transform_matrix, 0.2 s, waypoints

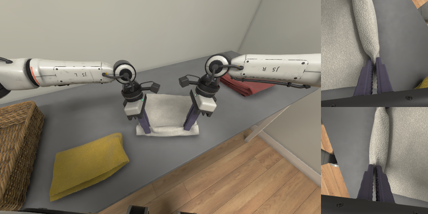R 439 -75 833, -15 19 -97, 99 7 -14, 7. L 423 91 809, -14 -22 -97, -99 -7 16, 9. Base. Head 6 46. Camera 150 8 1235, 69 7 -72, 10 -100 0
right matrix: -0.037 0.988 -0.150 0.439 0.979 0.066 0.192 -0.075 0.199 -0.140 -0.970 0.833; gripper: 0.007
left matrix: 0.100 -0.986 -0.137 0.423 -0.972 -0.068 -0.223 0.091 0.211 0.155 -0.965 0.809; gripper: 0.009
base: 0.000 0.000 0.000
head: 0.099 0.799

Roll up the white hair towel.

right matrix: -0.021 0.973 -0.229 0.447 0.979 0.066 0.193 -0.075 0.203 -0.220 -0.954 0.831
left matrix: 0.122 -0.964 -0.237 0.425 -0.972 -0.068 -0.224 0.092 0.200 0.258 -0.945 0.808; gripper: 0.006
